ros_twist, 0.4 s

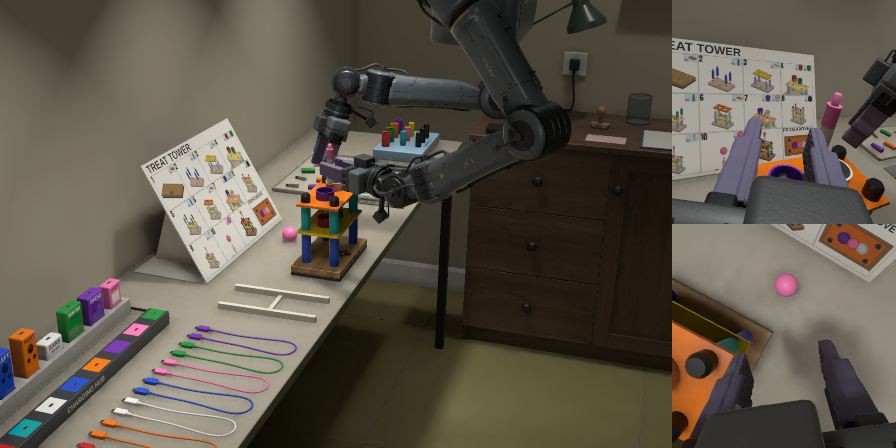R 392 -73 198, 24 19 -95, 62 -79 0, 56. L 296 125 262, 90 -43 0, -43 -90 0, 36. Base. Camera -352 2002 926, 30 -88 -37, -95 -32 0

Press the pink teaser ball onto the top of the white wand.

right_twist: {linear: {x: 0.106, y: 0.050, z: -0.200}, angular: {x: 0.03, y: -0.05, z: 0.24}}
right_gripper: {position: 0.056}
left_twist: {linear: {x: 0.044, y: 0.157, z: 0.037}, angular: {x: 0.00, y: 0.00, z: 0.00}}
left_gripper: {position: 0.036}
cmd_vel: {linear: {x: 0.000, y: 0.000}, angular: {z: 0.000}}
